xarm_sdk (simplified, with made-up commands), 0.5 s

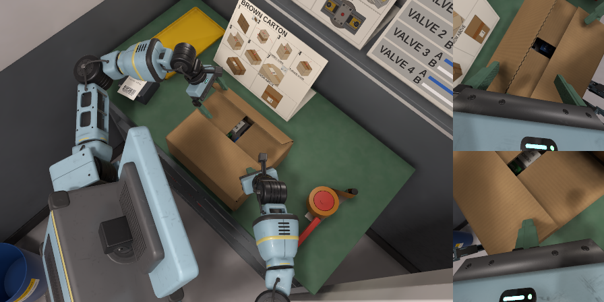R 522 129 1019, 2 62 -79, 100 -3 0, 0. L 500 382 1092, 38 -38 -85, -74 -67 -3, 110. Base. Camera 261 -204 2199, 17 34 -93, 93 -38 3
right.set_servo_cartesian([521.8, 128.5, 1019.1, 179.9, -38.0, 88.1])
right.set_gripper_position(0)
left.set_servo_cartesian([500.0, 382.1, 1092.0, -178.0, -32.2, -49.0])
left.set_gripper_position(850)
base.move(0.0, 0.0, 0.0)

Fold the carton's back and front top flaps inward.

right.set_servo_cartesian([522.3, 127.6, 1017.4, 180.0, -37.8, 88.1])
left.set_servo_cartesian([467.4, 367.5, 1014.8, -179.5, -31.7, -48.4])
base.move(-0.1, 0.0, 0.0)
